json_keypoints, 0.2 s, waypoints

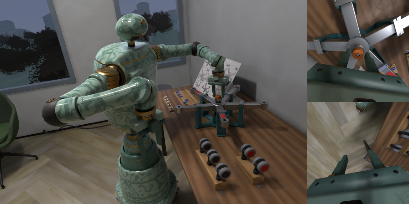R 370 -442 300, 0 0 -100, 42 91 0, 63. L 478 249 196, 1 0 -100, -98 18 -1, 43. Base. Camera 684 -954 737, -44 80 -41, 90 42 -13
{"right": {"points": [370.7, -442.1, 419.5, 353.1, -479.2, 299.4, 387.8, -404.3, 299.6]}, "left": {"points": [477.2, 248.0, 316.3, 446.9, 254.2, 196.1, 509.0, 243.0, 196.5]}, "base": [0.0, 0.0, 0.000]}

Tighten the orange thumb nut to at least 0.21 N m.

{"right": {"points": [370.5, -442.1, 419.6, 353.0, -479.1, 299.5, 387.7, -404.2, 299.7]}, "left": {"points": [477.0, 247.5, 316.0, 446.7, 253.8, 195.9, 508.8, 242.4, 196.2]}}
